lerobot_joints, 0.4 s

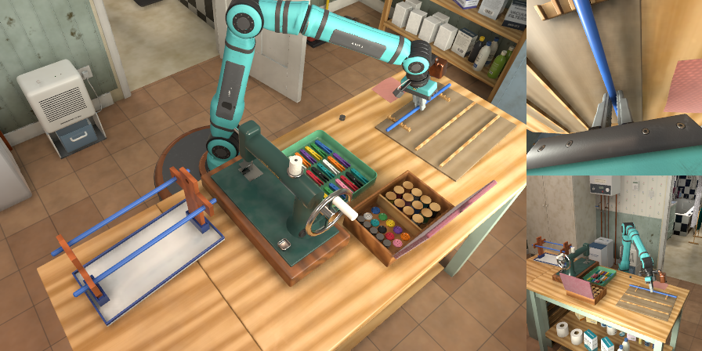R joints -23 6 98 9 57 -57, 717 310 26, 24 25 -94, -95 26 -17, 11. Camera 878 -945 996, -35 53 -77, 83 55 0
{"j1.pos": -22.8, "j2.pos": 6.0, "j3.pos": 97.8, "j4.pos": 9.5, "j5.pos": 57.4, "j6.pos": -57.4, "grip.pos": 10}

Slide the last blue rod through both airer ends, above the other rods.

{"j1.pos": -22.7, "j2.pos": 5.7, "j3.pos": 96.4, "j4.pos": 9.3, "j5.pos": 59.2, "j6.pos": -57.1, "grip.pos": 0}
